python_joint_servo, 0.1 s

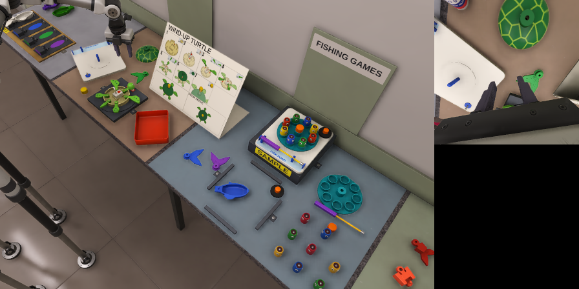R joints -54 103 110 91 76 71 -71, 780 116 84, -1 0 -100, 64 -77 -1, 44. Torso joints 672. Base. Camera 263 -1035 1036, 41 42 -81, 73 -68 1
arm.servo_j([-0.947, 1.801, 1.919, 1.586, 1.331, 1.235, -1.247])
arm.gripper.move(0.044)
torso.move(0.672)
base.move(0.000, 0.000, 0.000)

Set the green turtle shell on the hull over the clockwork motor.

arm.servo_j([-0.802, 1.747, 1.945, 1.293, 1.292, 1.272, -1.380])
arm.gripper.move(0.047)
